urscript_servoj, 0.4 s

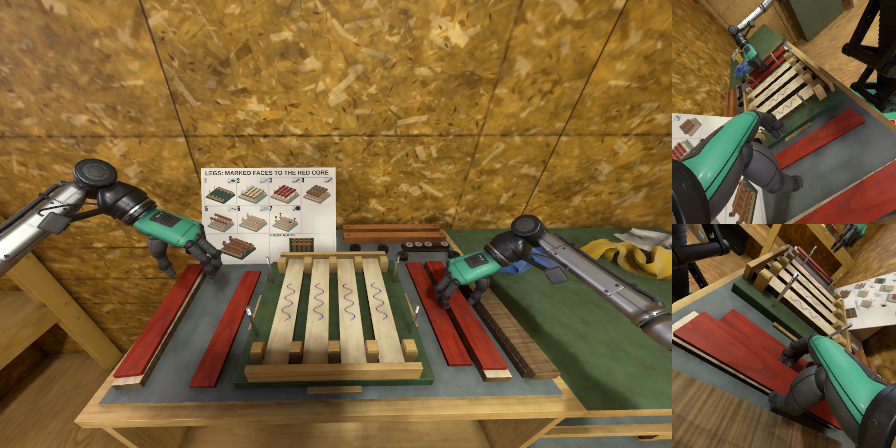R joints 52 52 -40 75 99 -89 -78, 506 -298 423, 0 0 -100, -1 100 0, 46, tips 15 16 124, 24 76 125, 6 77 125, -10 40 66, -21 39 60. L joints 58 56 -33 84 103 -99 -66, 485 305 542, 0 0 -100, -2 100 0, 71, tips 15 -4 125, 23 -91 125, 6 -90 125, -10 -40 66, -21 -39 60. Torso joints 274. Base. Head 0 26. Camera 134 0 871, 85 0 -52, 0 -100 0
servoj([0.9162, 0.9034, -0.6974, 1.3158, 1.7225, -1.5487, -1.3635]) # right
rq_move(134) # right
set_thumb([0.015, 0.016, 0.124]) # right
set_index([0.024, 0.076, 0.125]) # right
set_middle([0.006, 0.077, 0.125]) # right
set_ring([-0.010, 0.040, 0.066]) # right
set_little([-0.021, 0.039, 0.060]) # right
servoj([1.0192, 0.9841, -0.5723, 1.4733, 1.7924, -1.7262, -1.1460]) # left
rq_move(66) # left
set_thumb([0.015, -0.004, 0.125]) # left
set_index([0.023, -0.091, 0.125]) # left
set_middle([0.006, -0.090, 0.125]) # left
set_ring([-0.010, -0.040, 0.066]) # left
set_little([-0.021, -0.039, 0.060]) # left
set_torso([0.274])
set_base([0.000, 0.000, 0.0000])
set_head([0.0002, 0.4516])

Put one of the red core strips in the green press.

rq_move(184) # right
set_thumb([0.019, 0.060, 0.109]) # right
set_index([0.022, 0.053, 0.119]) # right
set_middle([0.005, 0.055, 0.118]) # right
set_ring([-0.010, 0.040, 0.061]) # right
set_little([-0.020, 0.040, 0.056]) # right
rq_move(100) # left
set_thumb([0.015, -0.011, 0.125]) # left
set_index([0.023, -0.085, 0.126]) # left
set_middle([0.006, -0.083, 0.125]) # left
set_ring([-0.010, -0.041, 0.066]) # left
set_little([-0.021, -0.039, 0.059]) # left
set_base([0.000, 0.000, -0.0001])
